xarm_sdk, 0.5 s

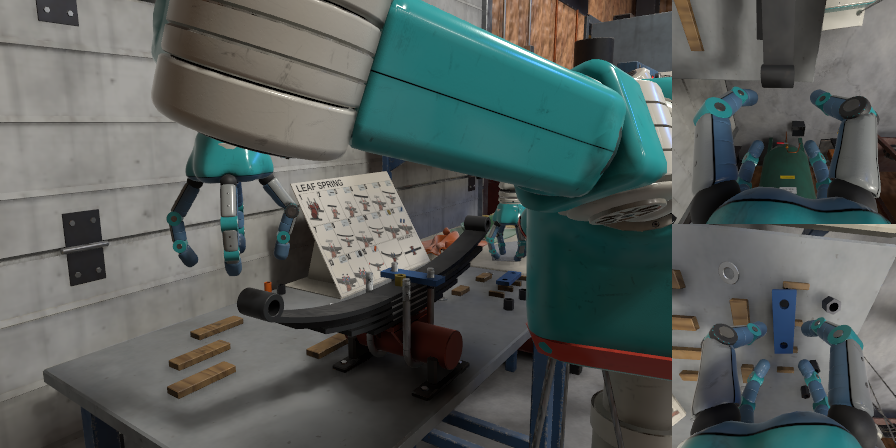R 293 -516 80, 0 1 -100, -66 75 1, 54, tips 0 -33 123, 34 0 123, 0 34 123, -33 0 123. L 376 367 264, -1 -1 -100, -78 -63 1, 77, tips 0 45 123, 45 0 123, 0 -45 123, -45 0 123. Base. Camera 18 755 381, 51 -84 -17, -86 -52 -3
right.set_servo_cartesian([293.1, -515.6, 79.8, 179.7, 0.2, -138.3])
right.set_gripper_position(362)
right.move_thumb(0.0, -33.4, 122.9)
right.move_index(33.7, 0.0, 123.4)
right.move_middle(0.0, 33.6, 122.7)
right.move_ring(-33.5, 0.0, 122.9)
left.set_servo_cartesian([376.2, 366.8, 263.6, 179.5, -0.1, -51.3])
left.set_gripper_position(517)
left.move_thumb(0.0, 45.0, 122.8)
left.move_index(44.8, 0.0, 123.2)
left.move_middle(0.0, -45.2, 123.2)
left.move_ring(-45.4, 0.0, 123.2)
base.move(0.0, 0.0, 0.0)

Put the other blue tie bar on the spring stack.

right.set_servo_cartesian([292.8, -516.9, 70.0, 179.8, 0.1, -138.5])
right.set_gripper_position(363)
right.move_thumb(0.0, -33.8, 122.7)
right.move_index(33.6, 0.0, 123.5)
right.move_middle(0.0, 33.8, 122.7)
right.move_ring(-33.6, 0.0, 122.9)
left.set_servo_cartesian([376.2, 367.0, 263.5, 179.5, -0.1, -51.3])
left.set_gripper_position(516)
left.move_thumb(0.0, 45.4, 122.8)
left.move_index(44.5, 0.0, 123.2)
left.move_middle(0.0, -45.0, 123.2)
left.move_ring(-45.0, 0.0, 123.2)
